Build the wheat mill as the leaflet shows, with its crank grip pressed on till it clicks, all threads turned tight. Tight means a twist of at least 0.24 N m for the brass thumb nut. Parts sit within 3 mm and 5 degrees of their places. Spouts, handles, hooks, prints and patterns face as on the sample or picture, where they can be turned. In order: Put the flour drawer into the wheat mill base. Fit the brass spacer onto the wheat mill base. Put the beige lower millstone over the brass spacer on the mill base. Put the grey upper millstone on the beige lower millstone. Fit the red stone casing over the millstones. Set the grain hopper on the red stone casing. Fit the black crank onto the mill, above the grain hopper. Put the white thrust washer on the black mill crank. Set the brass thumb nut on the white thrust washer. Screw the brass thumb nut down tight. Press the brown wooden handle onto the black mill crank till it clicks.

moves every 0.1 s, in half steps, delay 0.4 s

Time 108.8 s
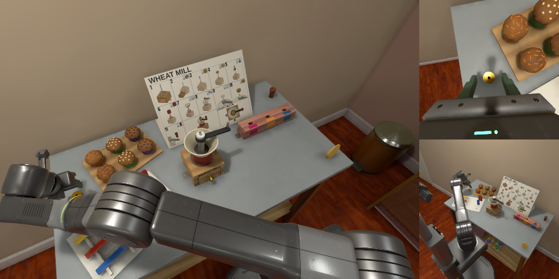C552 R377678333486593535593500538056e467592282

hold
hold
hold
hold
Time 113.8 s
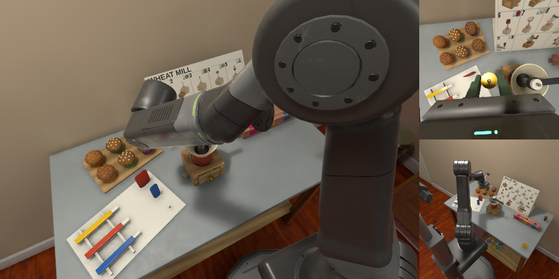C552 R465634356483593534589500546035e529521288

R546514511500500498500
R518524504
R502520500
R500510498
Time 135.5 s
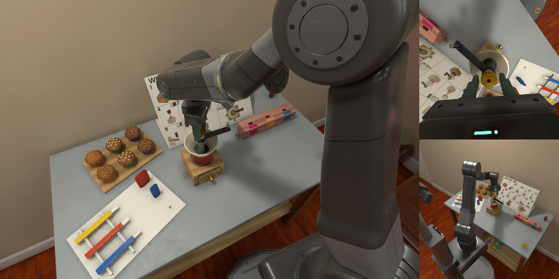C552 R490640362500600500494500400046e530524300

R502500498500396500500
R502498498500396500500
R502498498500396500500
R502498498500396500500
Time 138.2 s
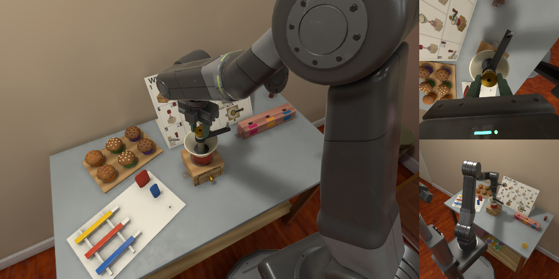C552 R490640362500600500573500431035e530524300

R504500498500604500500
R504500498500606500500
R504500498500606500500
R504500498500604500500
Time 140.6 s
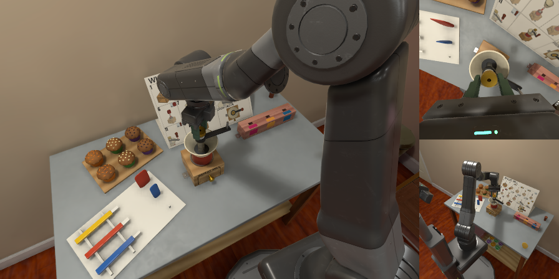C552 R490640362500600500549500587046e530524301

R502500498500468500500
R502500498500434500500
R502498498500414500500
R502498498500404500500
R502498498500400500500
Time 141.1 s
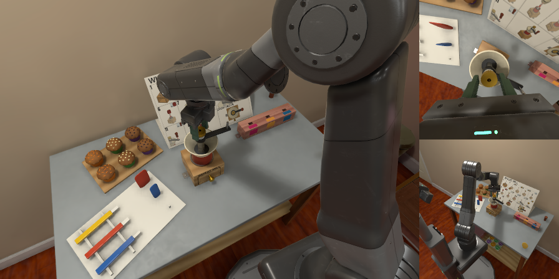C552 R490640362500600500547500588046e530525301

R502498498500398500500
R502498498500398500500
R502498500500398500500
R502498500500398500500
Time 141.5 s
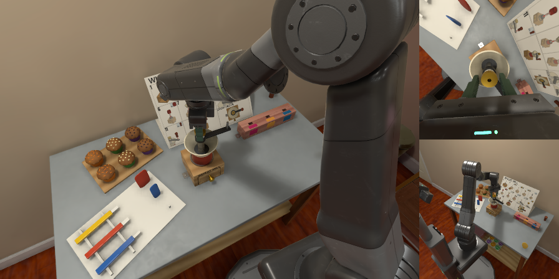C552 R490640362500600500482500598046e530525301

R502498498500398500500
R502498498500398500500
R502498498500398500500
R502500498500398500500
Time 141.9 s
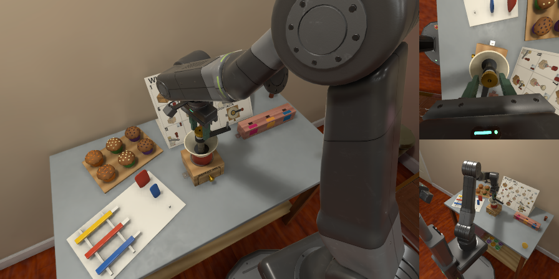C552 R490640362501600500418500558046e530525301

R502500498500398500500
R502498498500400500500
R502498498500400500500
R502498498500398500500
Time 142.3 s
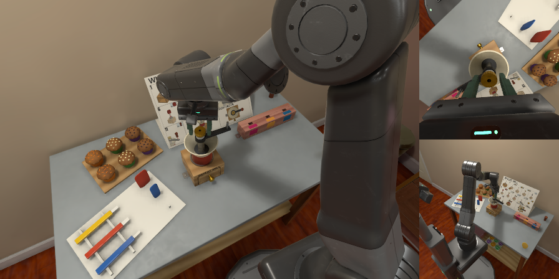C552 R490640362500600500403500474046e530524300

R502498498500398500500
R502498500500398498500
R504498500500398498500
R502498498500398500500
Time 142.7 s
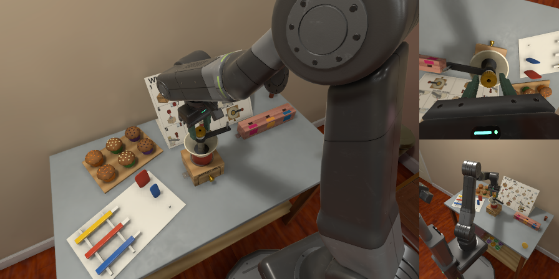C552 R490640362500600500440500420046e530524300

R502498498500398500500
R502498498500398500500
R502500498500398500500
R502498498500398500500
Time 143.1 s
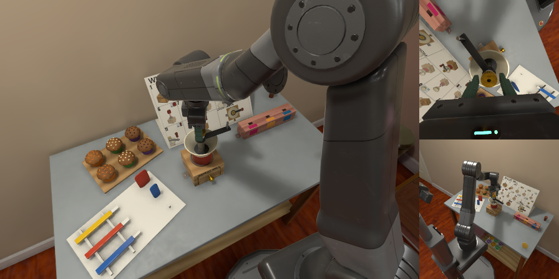C552 R490640362501600500523500403046e530525301

R502498498500400500500
R502498498500400500500
R502498498500400500500
R502498498500408500500
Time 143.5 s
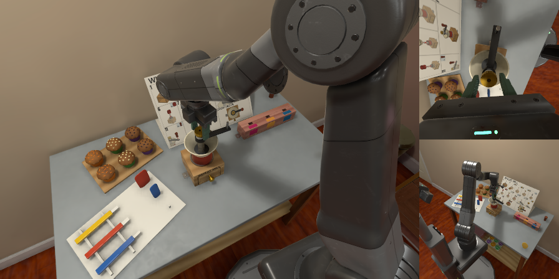C552 R490640362501600500585499447046e530525300

R502498498500424500485
R502498500500452500500
R502498500500478500500
hold
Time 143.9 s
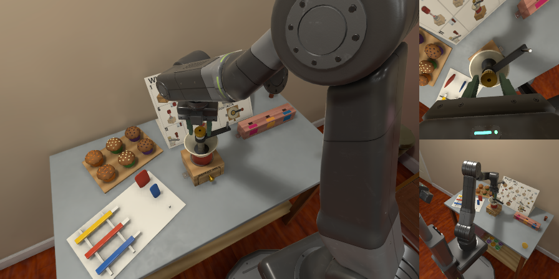C552 R490640362501600500600499510046e530524300

R502500498
hold
hold
hold
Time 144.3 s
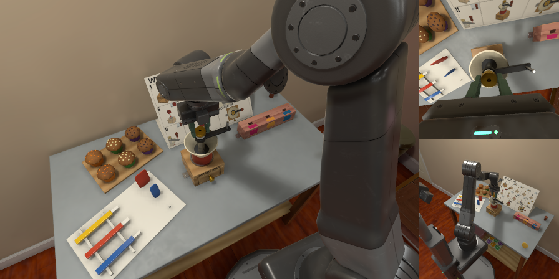C552 R490640362501600500592499540035e530525300

hold
R502500498500532502500
R502500498500566502500
R502500498500586502500
R502500498500596502500
R502500498500602502500
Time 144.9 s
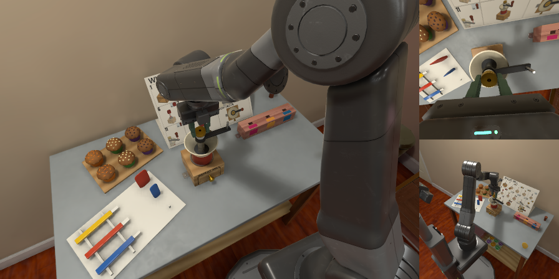C552 R490640362501600500595499531035e530525300

R502500498500602502500
R502500498502602502500
R502500498502602502500
R502500498502602502500
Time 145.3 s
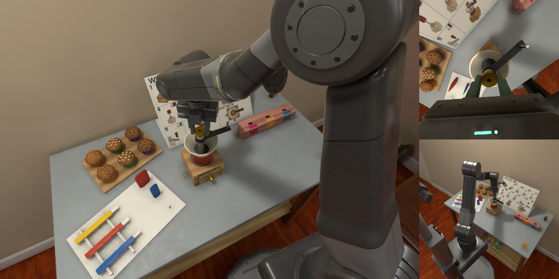C552 R490640362501600500592499462035e530525301

R504500498502602500500
R504500498502602500500
R504500498502602500500
R504500498502602500500
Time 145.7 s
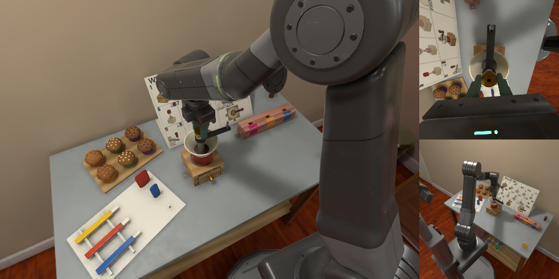C552 R490640362501600499540499408035e530525301

R504500498502602500500
R504500498502602500500
R504500496502602498500
R504500496502602498500
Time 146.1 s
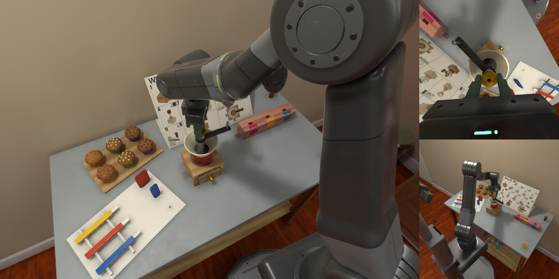C552 R490640362500600499455499411035e530525301

R504500496502602498500
R504500496502602498500
R504500496502600498500
R504500496500600498500
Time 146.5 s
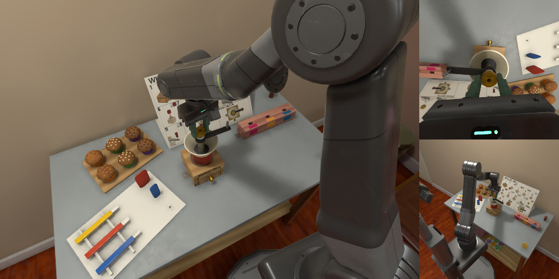C552 R490640362500600499409499459035e530525301

R502500496500602498500
R502500496500602498500
R502500496500602498500
R502500496500602498500
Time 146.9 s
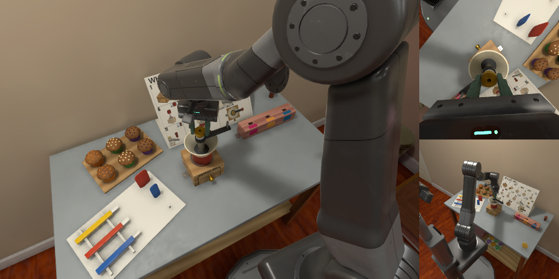C552 R490640362499600500406499533035e530524301

R502500496500602498500
R502500496498602500500
R502500496498600500500
R502500498498590500500
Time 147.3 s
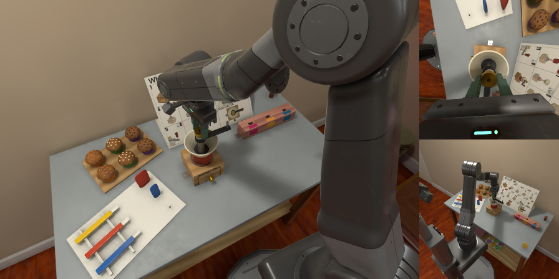C552 R490640362500600501456499590035e530524300

R502500498498576500511
R502500498498550500500
R502500498500522500500
hold
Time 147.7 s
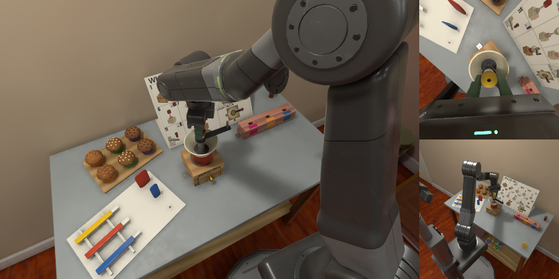C552 R490640362500600501528499596035e530524300

R502498498
R502498498498500500500
hold
hold
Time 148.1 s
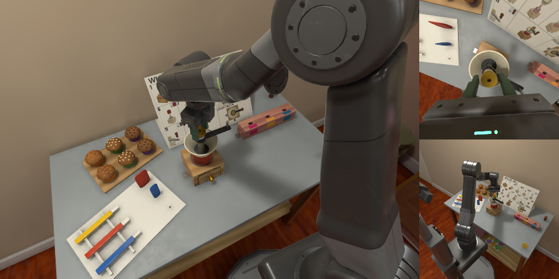C552 R490640362501600501549499587046e530525300

hold
R502498498500470500500
R502498498500436500500
R502498498500418502500
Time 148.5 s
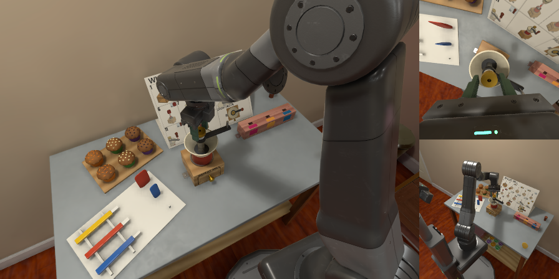C552 R490640362501600500549500587046e530525301

R502498498500408502500
R502498498500404500500
R502498498500404500500
R502498498500404500500
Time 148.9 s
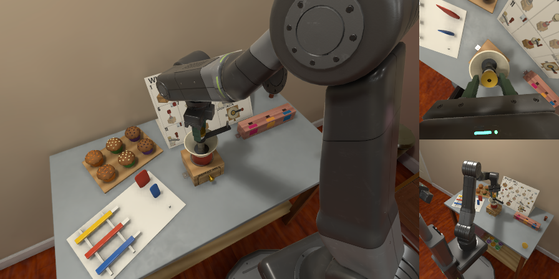C552 R490640362500600500503500600046e530525301

R502498500500402500500
R502498498500402500500
R502498498500404500500
R502498498500404500500
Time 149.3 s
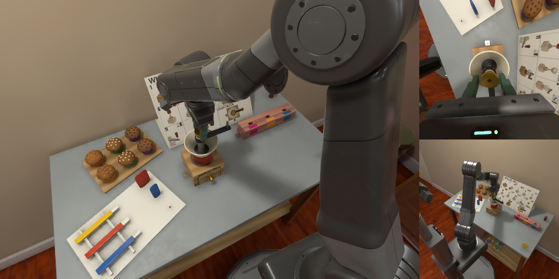C552 R490640362500600500442500582046e530525301

R502498498500402500500
R504500498500402500500
R504498498500404500500
R502498500500404500500
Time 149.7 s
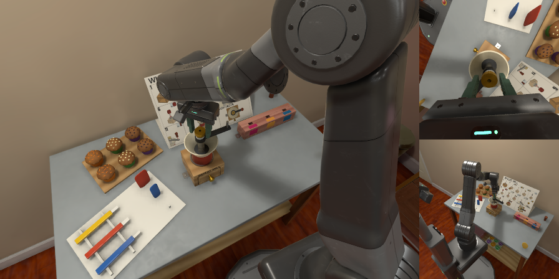C552 R490640362500600500401500512046e530525301

R500498500500404500500
R502500498500412500500
R502498498500428500483
R502498498500454500500
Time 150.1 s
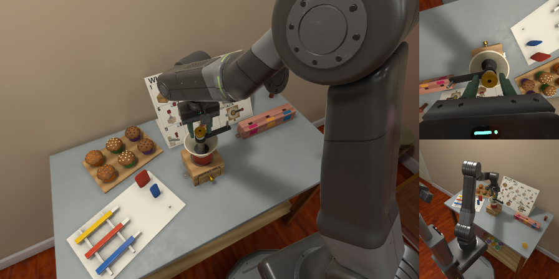C552 R490640362500600500413500450046e530524301

R502498498500480500500
hold
hold
R502498498500500500500
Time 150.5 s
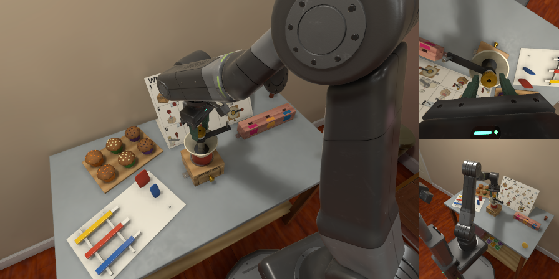C552 R490640362500600500452500412046e530525301

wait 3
R502498498500532500500
R502498498500568500500
R502498498500588500500
R502498498500594500500
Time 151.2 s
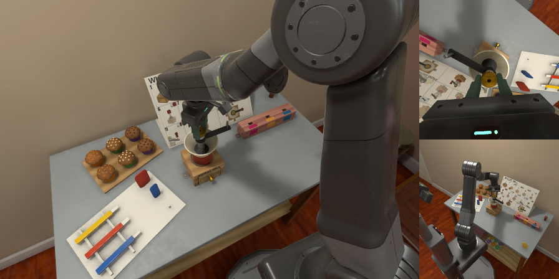C552 R490640362500600500453500412035e530525301

R502498498500580500500
R502498498500560500500
R502498498500550500500
R502498498500548500500
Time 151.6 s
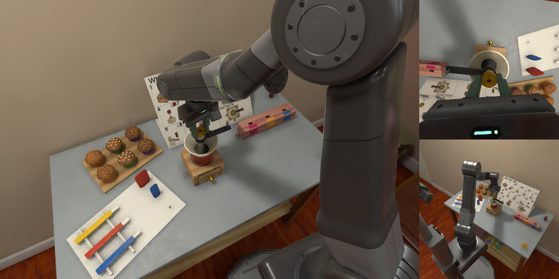C552 R490640362500600500408500461035e530525301

R504498498500548500500
R504498498500546500500
R504498498500546500500
R504498498500548500500
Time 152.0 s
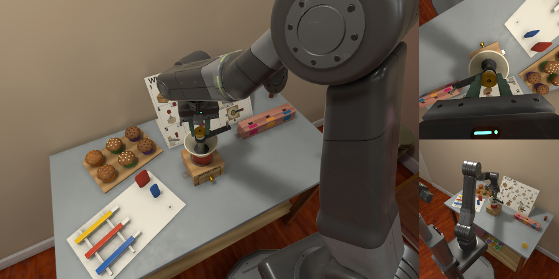C552 R490640362500600500400500499035e530525301

R504498498500548500500
R504498498500546500500
R504498498500546500500
R504498498500548500500
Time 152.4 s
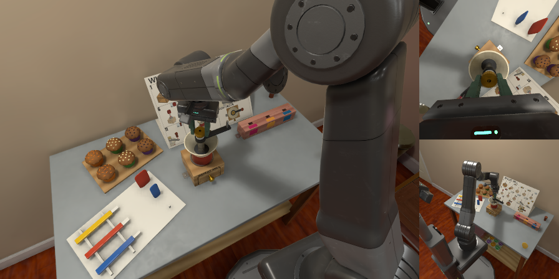C552 R490640362500600500405500530035e530525301

R504498498500550500500
R504498498500548500500
R502498498500490500500
hold
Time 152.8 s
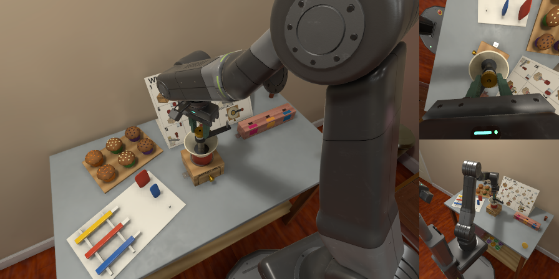C552 R490640362500600500423500564035e530525301

hold
hold
hold
R504498498500496500490
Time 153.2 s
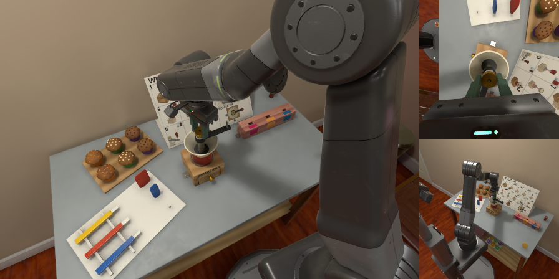C552 R490640362500600500424500565035e530525301

R502498498500498500500
R502498498500502500500
R502498498500508500500
R502498498500514500500
R502498498500520500500
R502498498500522500500
